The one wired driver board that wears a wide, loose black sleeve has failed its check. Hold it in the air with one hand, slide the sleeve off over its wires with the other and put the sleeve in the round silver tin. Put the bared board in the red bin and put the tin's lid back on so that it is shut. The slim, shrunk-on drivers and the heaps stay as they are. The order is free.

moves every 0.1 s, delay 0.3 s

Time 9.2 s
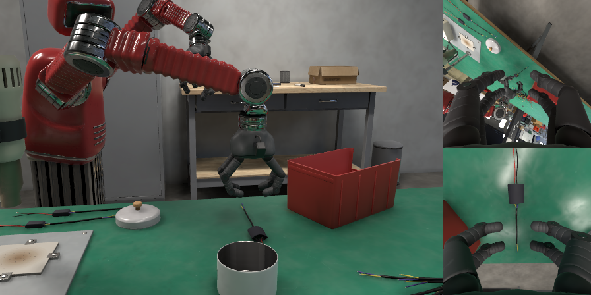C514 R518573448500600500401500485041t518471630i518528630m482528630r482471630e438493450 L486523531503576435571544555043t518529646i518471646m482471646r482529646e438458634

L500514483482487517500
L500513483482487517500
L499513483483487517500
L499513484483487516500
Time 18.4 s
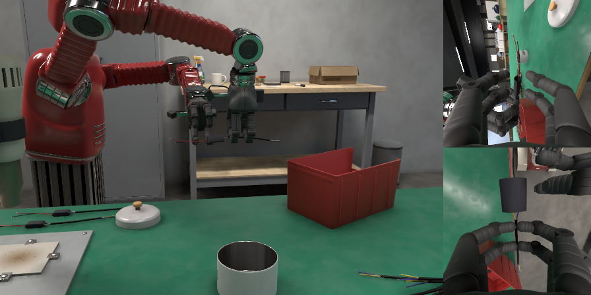C514 R513551486497597522488477597001t518491630i518507630m482508630r482492630e436474458 L490546493513525404500597525026t518521646i518479645m482479645r482521645e461512627

L501502490500499499500
L500500495i500499500m500499500
hold
hold
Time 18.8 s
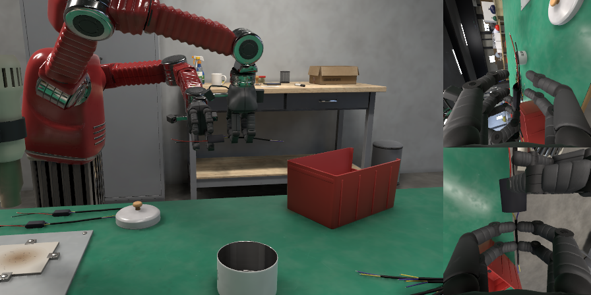C514 R513551486497597522488477597001t518491630i518507630m482508630r482492630e436474458 L491548485513528405502596528027t518522646i518479647m482479647r482521647e459511617

hold
Lt500495500i500503500m500502501r500498501
hold
Lt500495500i500503500m500502501r500498501
Lt500498500i500503500m500503500r500497500
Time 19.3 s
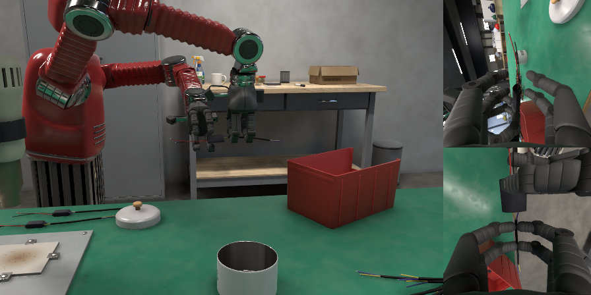C514 R513551486497597522488477597001t518491630i518507630m482508630r482492630e436474458 L491549484514527405503596528028t518522647i518478647m482478647r482521647e459512616

Li500503500m500504500r500496500
Lm500504500r500496500
Lm500504500r500496500
Lm500504499r500496499
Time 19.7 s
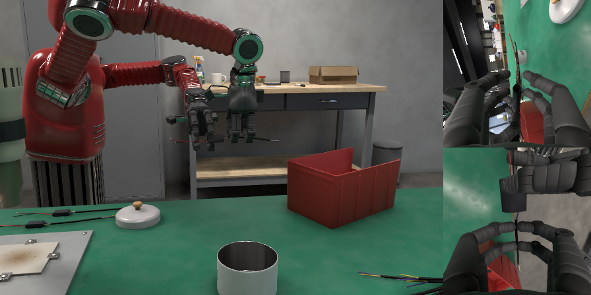C514 R513551486497597522488477597001t518491630i518507630m482508630r482492630e436474458 L491549484514527405503596528019t518516647i518481647m482480648r482519648e459512616

Lm500505499r500496499
Lm500505499r500495499
Lr500495498
Lm500506498r500494498
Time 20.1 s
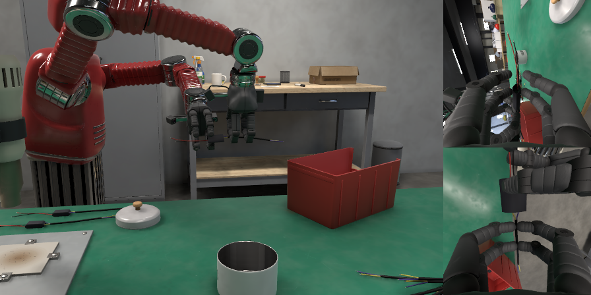C514 R513551486497597522488477597001t518491630i518507630m482508630r482492630e436474458 L491549484514527405503596528017t518516647i518483647m482485648r482515648e459512616

hold
R501498500 L498499499
R503498500 L496499499
R505498501 L493499499
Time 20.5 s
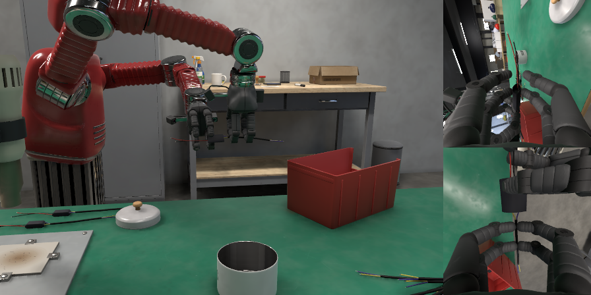C514 R513551486497597522488477597001t518491630i518507630m482508630r482492630e436474458 L491549484514527405503596528017t518516647i518483647m482485648r482514647e459512616

R506498501 L491499499
R509498501e509503505 L489499499
R511498501e510504506 L488499499
R512498502e512503508 L486499498
